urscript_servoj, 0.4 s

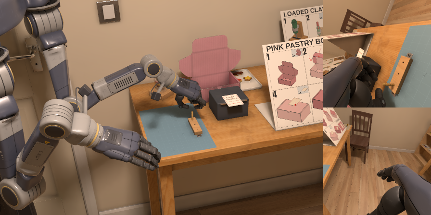R joints 46 12 -20 130 38 -100 11, 410 -220 203, 12 43 -89, 99 -12 8, 96, tips 15 -12 123, 21 106 124, 4 106 125, -13 107 122, -28 104 102. L joints -49 28 65 95 -22 -62 -38, 547 246 59, 10 35 -93, -99 17 -4, 8, tips 18 -31 107, 18 -63 108, 6 -43 75, -10 -40 66, -22 -39 59. Torso joints 603. Base. Camera 586 -1042 828, -10 86 -51, 99 7 -7
servoj([0.8084, 0.2174, -0.3524, 2.2648, 0.6601, -1.7461, 0.1911]) # right
rq_move(0) # right
set_thumb([0.015, -0.012, 0.123]) # right
set_index([0.021, 0.106, 0.124]) # right
set_middle([0.004, 0.106, 0.125]) # right
set_ring([-0.013, 0.107, 0.122]) # right
set_little([-0.028, 0.104, 0.102]) # right
servoj([-0.8615, 0.4894, 1.1425, 1.6588, -0.3770, -1.0816, -0.6619]) # left
rq_move(235) # left
set_thumb([0.018, -0.031, 0.107]) # left
set_index([0.018, -0.063, 0.108]) # left
set_middle([0.006, -0.043, 0.075]) # left
set_ring([-0.010, -0.040, 0.066]) # left
set_little([-0.022, -0.039, 0.059]) # left
set_torso([0.603])
set_base([0.000, 0.000, 0.0000])

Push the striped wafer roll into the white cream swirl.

servoj([-0.8792, 0.4485, 1.1569, 1.6313, -0.3514, -1.0292, -0.6354]) # left
set_thumb([0.018, -0.030, 0.107]) # left
set_little([-0.021, -0.039, 0.059]) # left
set_base([0.000, 0.000, -0.0001])
